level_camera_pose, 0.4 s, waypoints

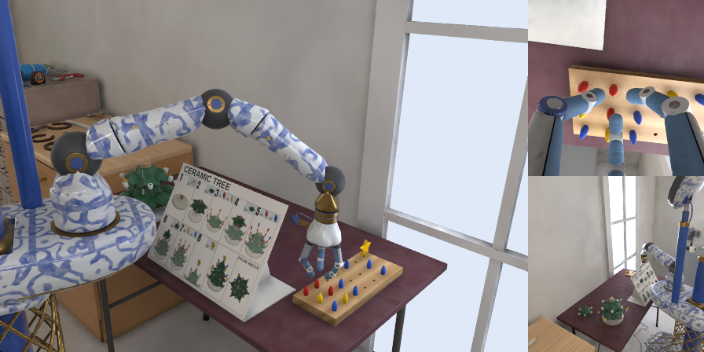R 152 702 1099, -5 100 -1, 92 5 38, 30, tips 0 -23 147, 20 11 146, -20 12 146. Base. Camera 1514, 0 37 93, 100 -1 0
R538675525495600499592505538030t500500500i500500500m500500500 B500500500

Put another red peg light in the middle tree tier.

R537677524495600499593505538030t500500499
